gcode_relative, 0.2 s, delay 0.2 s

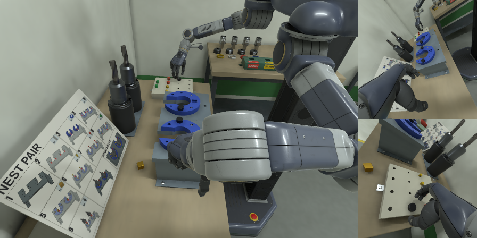R 408 -390 73, 0 0 -100, 50 86 0, 51, tips 15 14 124, 23 80 125, 7 80 125, -10 40 66, -22 39 60. L 345 478 292, 0 0 -100, -34 94 0, 73, tips 14 -3 124, 24 -90 125, 6 -91 125, -10 -40 66, -21 -39 60. Base. Camera 379 738 656, 1 -77 -64, -100 -5 3

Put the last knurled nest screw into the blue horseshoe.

T1 G91 G1 X1.5 Y0.5 Z-8.2 A0.0 B0.0 C0.0 S38.6
T1 M100 (index) 0.0 -2.4 0.0
T1 M100 (middle) 0.0 -2.5 0.0
